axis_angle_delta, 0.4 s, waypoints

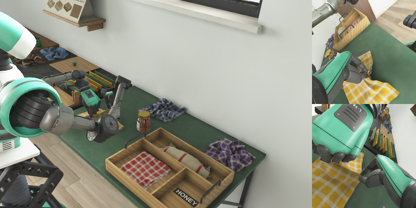R 540 38 57, 1 0 -100, 5 100 0, 0, tips 15 37 124, 17 51 125, 6 45 63, -10 43 56, -22 42 51. L 417 41 56, -1 0 -100, 0 100 0, 0, tips 7 -41 123, 17 -50 125, 7 -45 63, -10 -43 56, -22 -41 51. Base. Camera -236 -1032 888, 62 58 -52, 70 -71 5

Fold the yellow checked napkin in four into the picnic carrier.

right position: -0.2 0.0 3.9; rotation: -0.73 0.21 -0.65 0.7; thumb: 0.2 1.8 -0.7; index: 0.3 -1.6 -0.7; middle: 0.0 0.0 0.0; ring: 0.0 0.0 0.0; little: 0.0 0.0 0.0
left position: -0.1 -0.1 3.9; rotation: -0.21 -0.98 -0.04 0.4; gripper: 0.0; thumb: 1.0 -1.5 -0.5; index: 0.2 1.5 -0.7; middle: 0.0 0.0 0.1; ring: 0.0 0.0 0.0; little: 0.1 0.1 0.0
base: 0.0 0.0 0.0
